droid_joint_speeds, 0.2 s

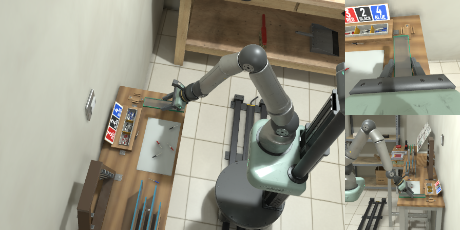R joints 9 28 -7 131 147 26 -160, 559 -92 39, 69 2 -72, 3 -100 0, 48. Torso joints 505. Camera 445 942 1659, 4 -52 -86, -98 -17 6

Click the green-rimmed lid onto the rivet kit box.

[0.44, -0.01, 0.45, -0.38, -1.82, -0.09, 0.91, 0.65, 0.000]
